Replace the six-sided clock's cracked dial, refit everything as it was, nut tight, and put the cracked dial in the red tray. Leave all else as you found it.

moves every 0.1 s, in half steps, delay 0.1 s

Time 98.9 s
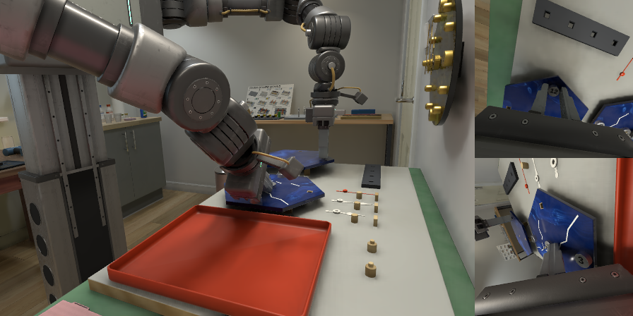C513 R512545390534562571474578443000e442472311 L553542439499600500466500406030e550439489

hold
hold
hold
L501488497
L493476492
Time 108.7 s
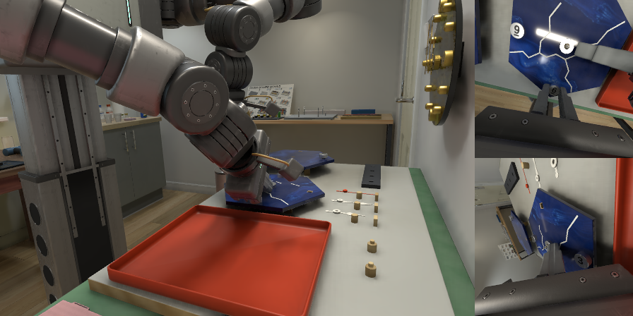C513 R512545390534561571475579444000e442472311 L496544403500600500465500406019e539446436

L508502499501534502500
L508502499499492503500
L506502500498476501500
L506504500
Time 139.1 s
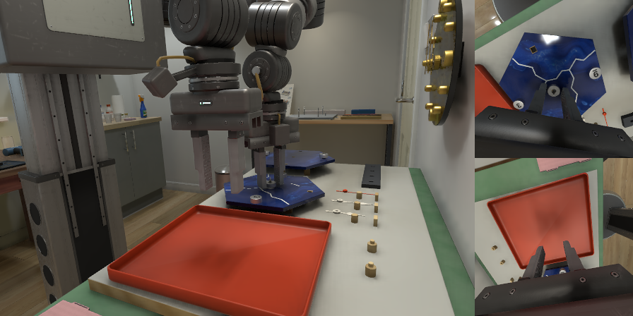C513 R492531349500600500410500543037e452437312 L514545395500600500590500543029e541451442

L500500500500624500500
L500498500500630500500e497472486
L498498501500632500500
L500500500500630500500
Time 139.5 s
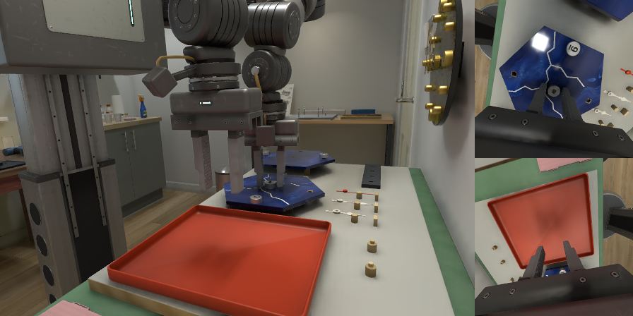C513 R492531349500600500410500543037e451437312 L514545395500600500592500462029e541447440

L500500500500630500500e495474485
L502500499500632500500
L500498500500630500500
L500498500500628500500e494470483
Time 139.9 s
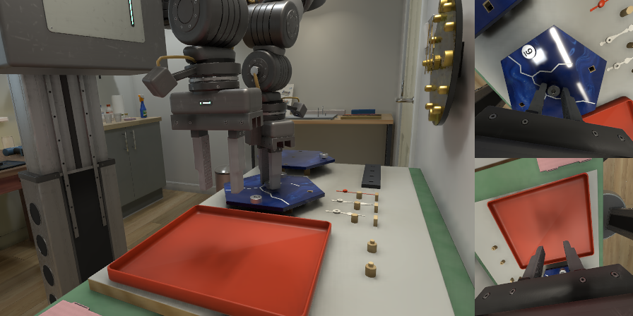C513 R492531349500600500410500543037e451437312 L514545394500600500527500404029e540442438

L498500501500630500500e495478487
L500500500500630500500e498492494
L500500500500630500500
L500498500500630500500e503500501
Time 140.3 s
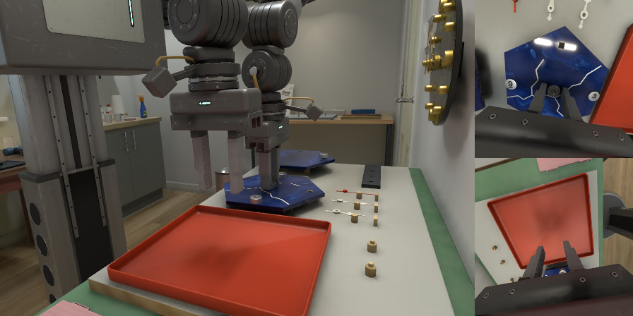C513 R492531349500600500410500543037e451437312 L514545395500600500442500418029e539438436

L500500500500630500500
L501500502500630500500e504506505
L500498500500632500500
L498500501500630500500e503504503
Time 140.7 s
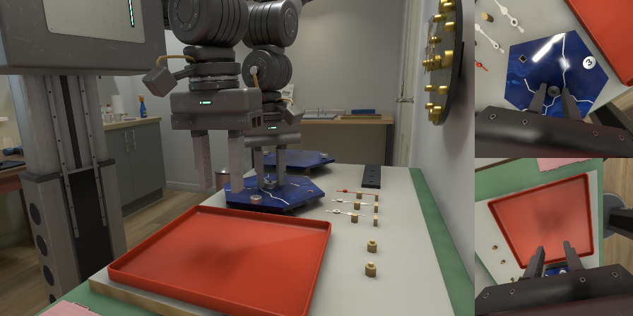C513 R492531349500600500410500543037e451437312 L514545395500600500400500494029e538437435

L499500498500632500500
L500500500500630500500e503500501
L500498500500630500500e503498501
L499502503500630500500e503504503
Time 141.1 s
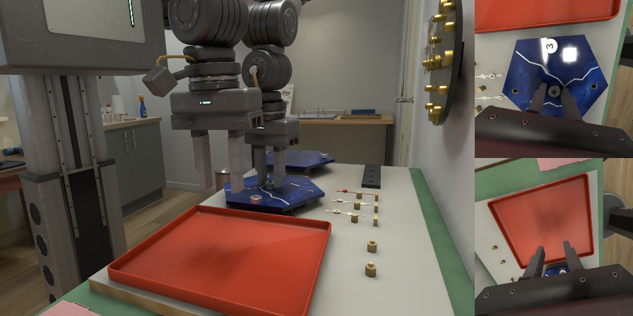C513 R492531349500600500410500543037e451437312 L514545394500600500434500575029e538437435

L500502500500630500500e503504501
L500500500500622500471
L500498500500580500500
L500498500500536500500
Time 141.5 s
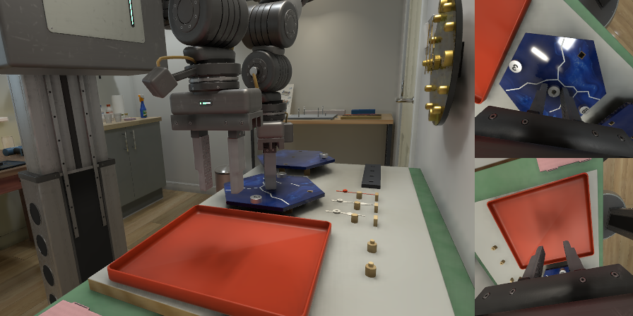C513 R492531349500600500410500543037e451437312 L514546395500600500512500599022e538437435

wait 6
L500496500
hold
hold
hold
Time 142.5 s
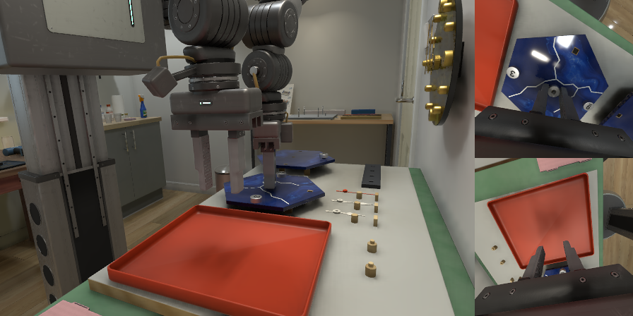C513 R492531349500600500410500543037e451437312 L514545395500600500520500598021e538436435

L500498500500450500500
L500498500500400500500
L500498500500372500500
L502498499500370500500
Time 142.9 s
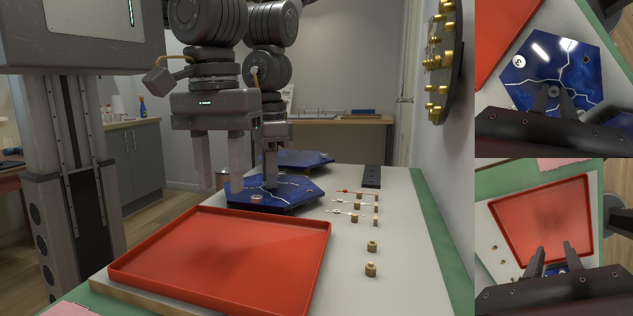C513 R492531349500600500410500543037e451437312 L514545395500600500477500597021e539438436

L500498500500368500500
L500498500500368500500e503524509
L500498500500368500500
L500498500500370500500
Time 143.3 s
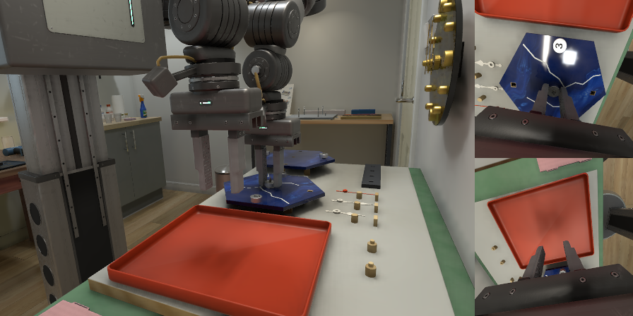C513 R492531349500600500410500543037e451437312 L514545395500600500409500542021e540444439

L500498500500370500500
L500498500500370500500
L500498500500370500500e500520506
L500498500502368499500
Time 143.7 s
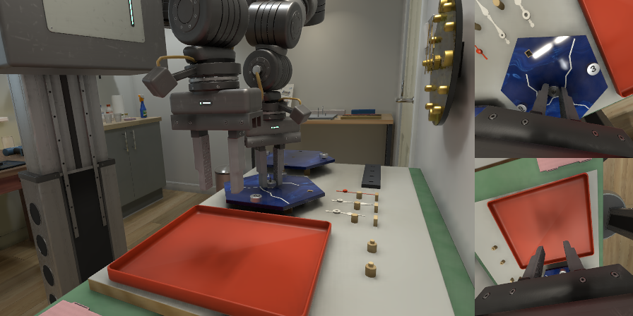C513 R492531349500600500410500543037e451437312 L514545395500600500410499456021e541449442

L500498500502368499500e499498498
L500498500500370500500
L500498500500370500500e499498498
L500498500500370500500e499498496
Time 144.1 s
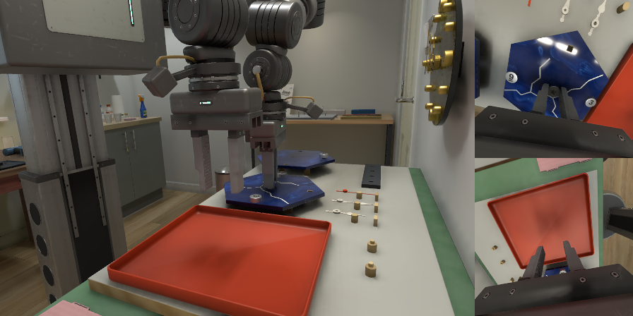C513 R492531349500600500410500543037e451437312 L514545395500600500479500402021e541451442

L500498500500368500500
L500498500500368500500e499496496
L500498500500370500500e498496494
L500496500500370500500e498496494
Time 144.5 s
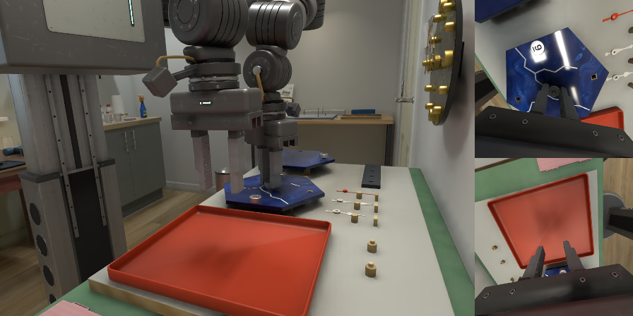C513 R492531349500600500410500543037e451437312 L514545395500600500563500423021e541452443

L500498500500370500500e499498496
L500498500500368500500
L500498500500368500500e499498496
L500498500500376500510e499496496
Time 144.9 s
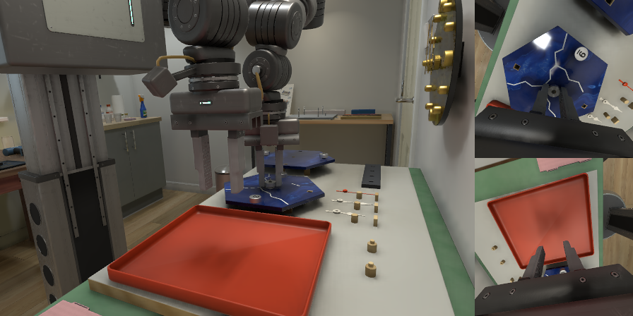C513 R492531349500600500410500543037e451437312 L514545395500600500600500501021e541451442

L500498500500420500508
L500498500500466500500
hold
L500500500500508500500
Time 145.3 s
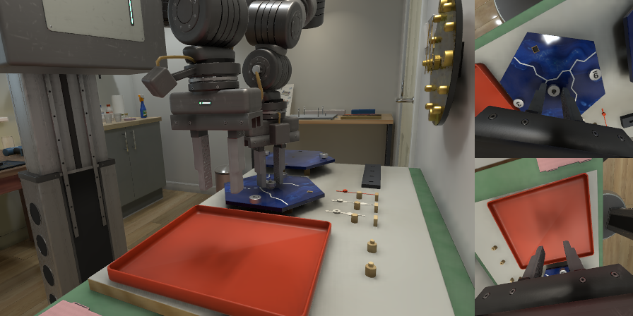C513 R492531349500600500410500543037e451437312 L514545394500600500588500547029e541451442

L500500500500550500500
L500500500500596500500e498480488
L498498501500624500500
L498498501500630500500
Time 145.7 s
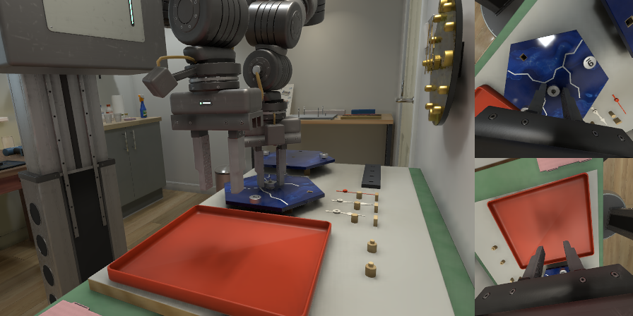C513 R492531349500600500410500543037e452437312 L514545395500600500600500506029e541449442

L500498500500632500500e499470490
L500500500500630500500
L500500500500630500500
Re501498502 L500498500500630500500e493472487
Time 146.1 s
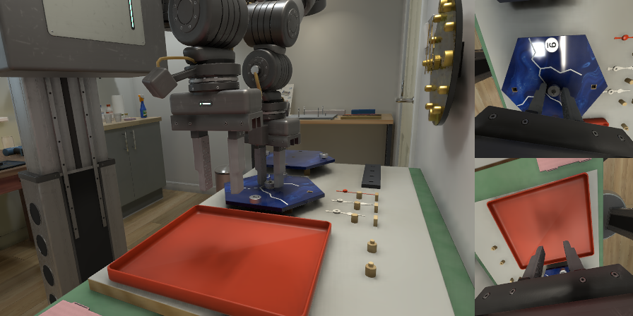C513 R492531349500600500410500543037e451438312 L514545395500600500567500426029e540444439

L500500500500630500500
L500500500498630501500
L500500500498632501500
L500498500500632500500e497486492
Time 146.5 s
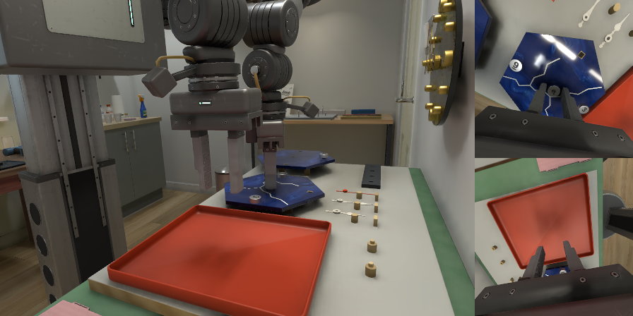C513 R492531349500600500410500543037e451438312 L514545395500600500484500401029e539439437

L498500501500630500500
L500500500500630500500e502500499
L500498500500632500500
L501500502500630500500e503504503
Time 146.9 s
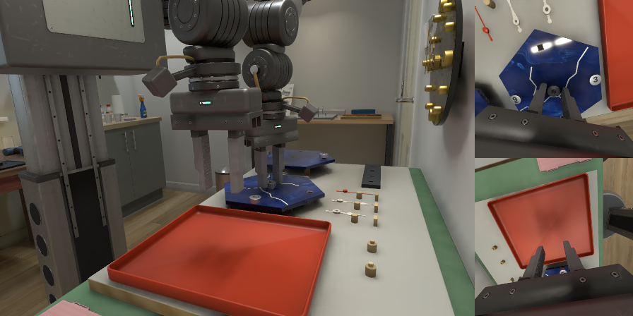C513 R492531349500600500410500543037e451438312 L514545394500600500412500452029e538437435

L500500500498630501500
L501500502498628501500e501502504
L500498500500632500500e499498498
L498500501500632500500e503506503
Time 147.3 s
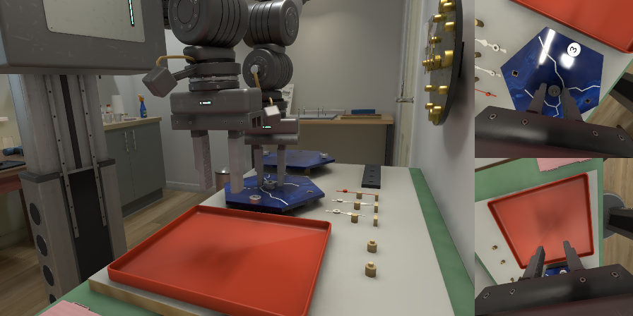C513 R492531349500600500410500543037e451438312 L514545395500600500408500538029e539436435

L499500498500632500500e503504501
L500500500500630500500
Re502500499 L500500500500630500500e500498500
L500500500500622500471
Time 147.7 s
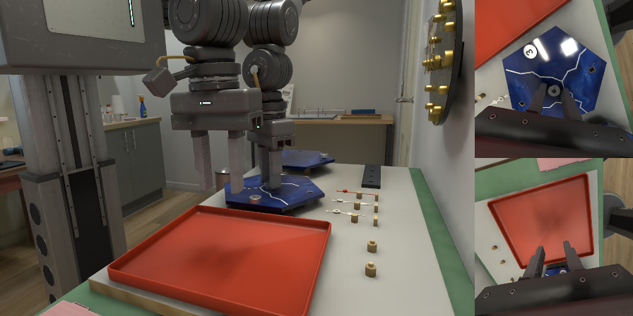C513 R492531349500600500410500543037e451438312 L514545394500600500473500596029e538437435

L499500503500580500500
L500498500500536500500
hold
hold
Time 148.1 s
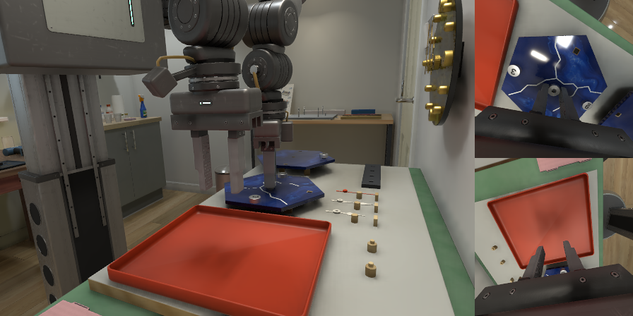C513 R492531349500600500410500543037e451438312 L514545395500600500520500598021e538436435

hold
L500500500500448500500
L500500500500398500500
L500500500500372500500
L500500500500370500500
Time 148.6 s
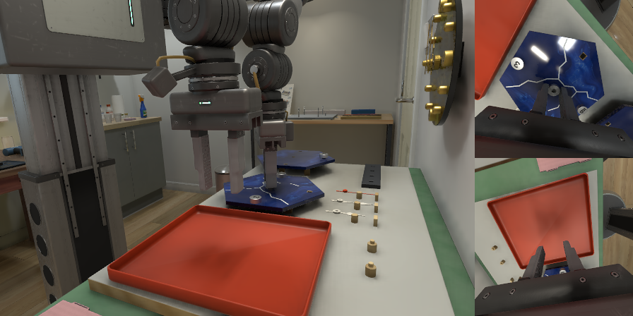C513 R492531349500600500410500543037e451438312 L514545395500600500488500599021e539438436

L500500500500370500500
L500500500500370500500
L500500500500370500500e504522511
L500500500500370500500
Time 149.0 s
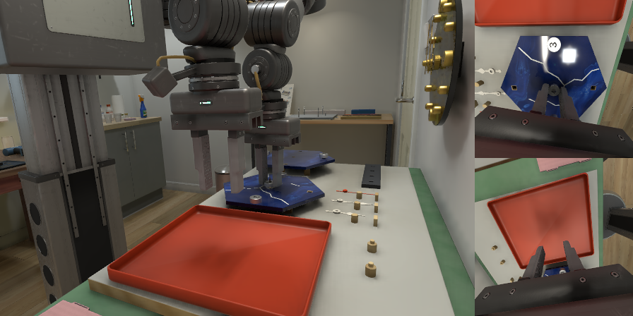C513 R492531349500600500410500543037e451438312 L514545395500600500415500552021e540444439

L500500500500370500500
L502500499500370500500
L502500499500370500500
L502500499500368500500e499516503
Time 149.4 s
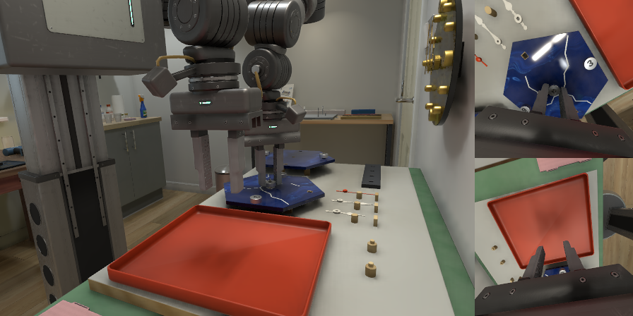C513 R492531349500600500410500543037e451438312 L514545395500600500406500467021e541449442

L502500499500368500500e499498498
L502500499500370500500
L502500499500368500500e499496496
L502500499502368499500e499498496
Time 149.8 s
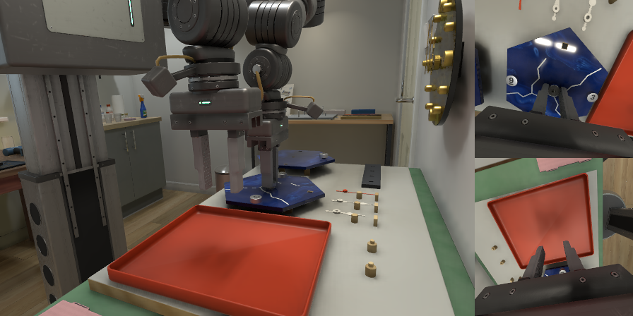C513 R492531349500600500410500543037e451438312 L514545395499600500468500405021e541451443

L502500499502368499500e499500498
L500500500499370498500e499498496
L500500500499370498500
L500500500500370500500e499498498
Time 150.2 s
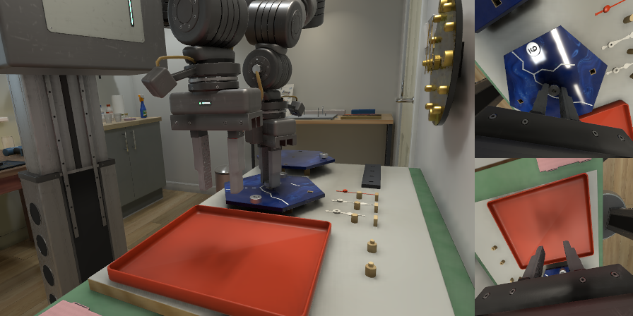C513 R492531349500600500410500543037e451438312 L514545395500600500554500416021e541450442

L500500500501368502500e499498498
L500500500500368500500
L500500500500368500500e499498498
L500500500500378500500e499496498
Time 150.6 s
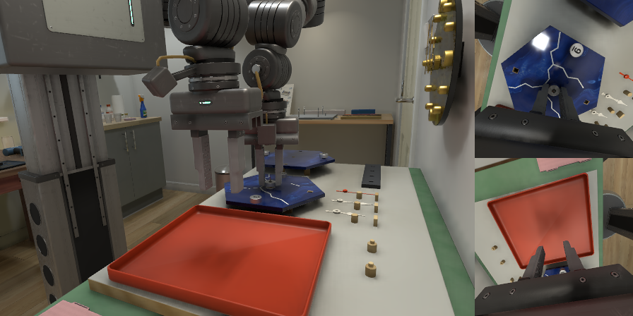C513 R492531349500600500410500543037e451438312 L514545394500600500600500490021e541451442

L500500500500420500500
hold
L500498500
L500496500500500500500
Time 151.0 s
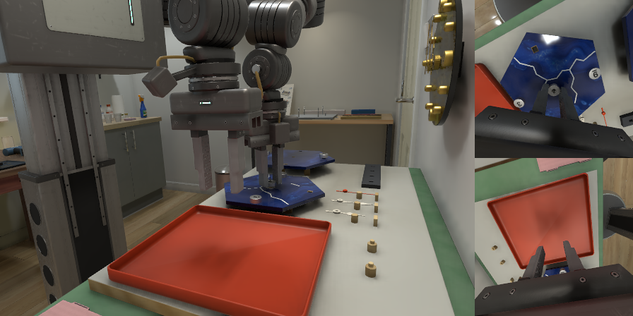C513 R492531349500600500410500543037e451438312 L514545394500600500589500546021e541451442

hold
L498494501
hold
hold
L500498500
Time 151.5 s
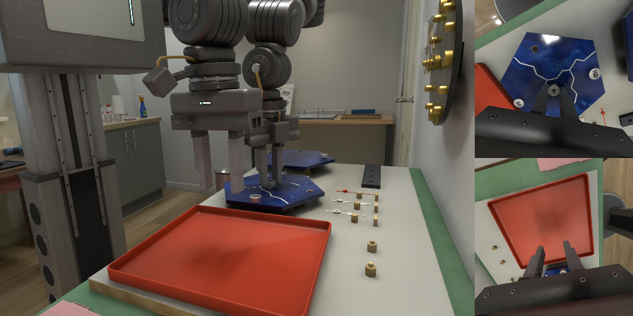C513 R492531349500600500410500543037e451438312 L514544395500600500589500546021e541450442

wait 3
L500500500
L500502500
hold
L498500501500500500510
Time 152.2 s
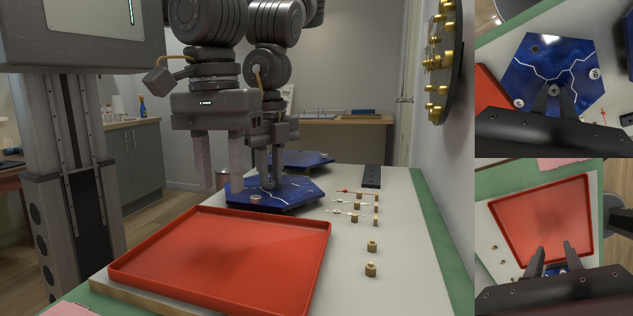C513 R492531349500600500410500543037e451438312 L514545394500600500589500546021e541451442

L498500501500500500508
hold
L500500500
L500500500500508500500
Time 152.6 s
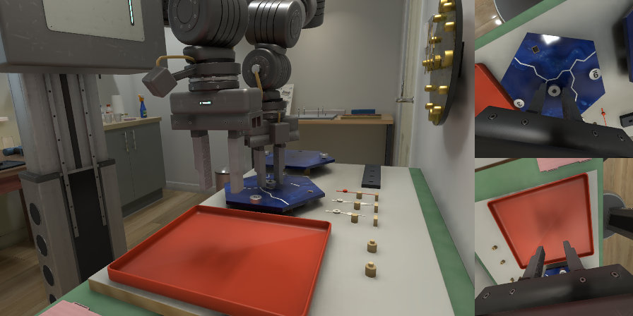C513 R492531349500600500410500543037e451438312 L514545394500600500589500546029e541451442

L500500500500550500500
L500500500500596500500e499480492
L500500500500624500500
L500498500500628500500
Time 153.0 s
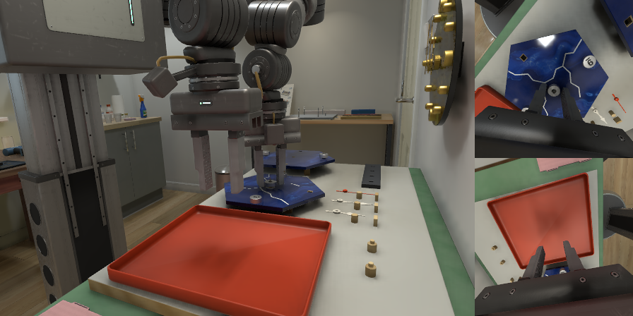C513 R492531349500600500410500543037e451438312 L514545394500600500600500505029e541449442

L498498501500630500500e499470490
L500498500500630500500
L500500500500630500500
Re502500499 L500500500500630500500e495474487
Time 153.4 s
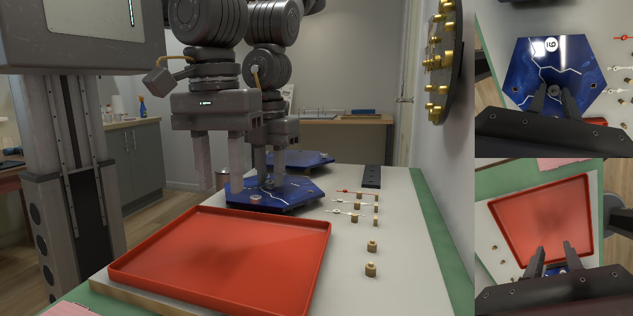C513 R492531349500600500410500543037e451438312 L514545394500600500567500426029e540444439

L500500500500632500500
L500500500500632500500
L500500500500630500500
L500498500500632500500e498488494
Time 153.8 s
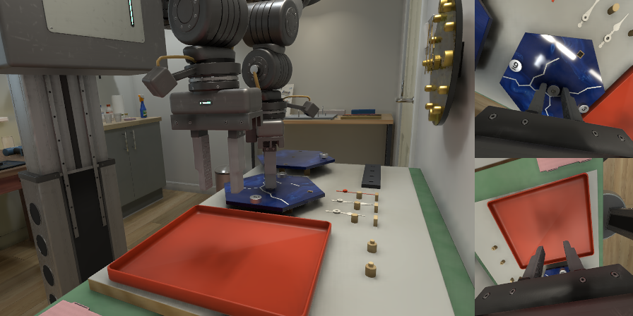C513 R492531349500600500410500543037e451438312 L514545394500600500484500401029e539439437

L500498500500632500500
Re503494501 L500500500500632500500e501498502
L500500500498630501500
L499500503500630500500e503500503
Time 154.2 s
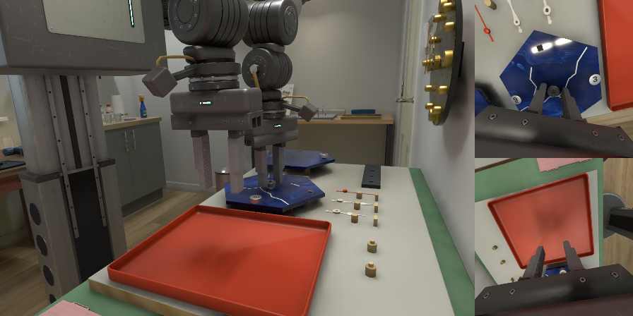C513 R492531349500600500410500543037e451438312 L514545394500600500412500452029e538437435

L501500502500630500500e500500500
L500500500500630500500e501506502
L499500498500630500500e503502501
L500498500500630500500
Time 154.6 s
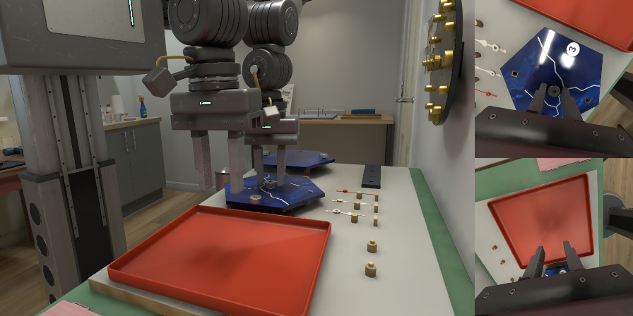C513 R492531349500600500410500543037e452437312 L514545394500600500408500538029e539437436

L500500500500632500500e499498498
L500500500500630500500
L499500503500630500500
L500498500500624500470
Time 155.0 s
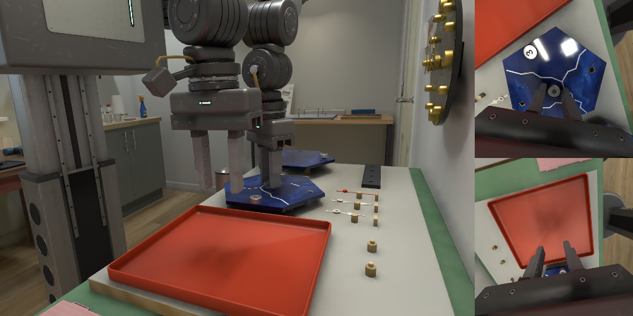C513 R492531349500600500410500543037e452437312 L514545394500600500473500596029e538436435

L498500501500580500500
L499500498500534500500
hold
hold
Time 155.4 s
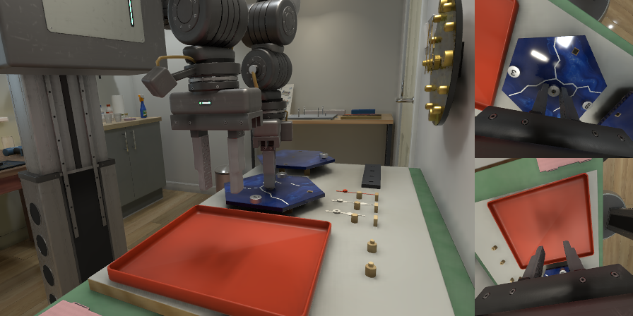C513 R492531349500600500410500543037e452437312 L514545395500600500520500598021e537433433

hold
L500500500500490500500
L500500500500450500500
L500500500500404500500
